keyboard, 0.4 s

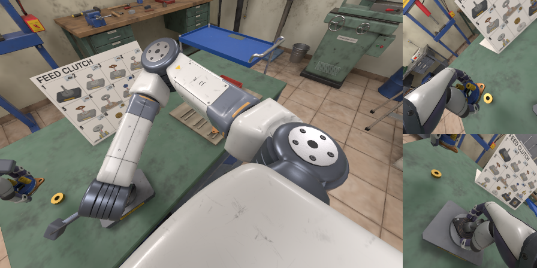R -258 501 160, -1 100 1, -62 -1 78, 52, tips 15 12 124, 24 79 125, 6 79 125, -10 41 58, -21 41 52. L -485 422 144, -1 100 1, 62 2 -78, 51, tips 14 -14 124, 24 -79 125, 7 -80 126, -10 -43 56, -22 -42 51. Base. Camera 550, 0 78 62, 100 0 0

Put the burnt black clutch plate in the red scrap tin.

R> r6 x15 ring 0 1 -1 L> x15
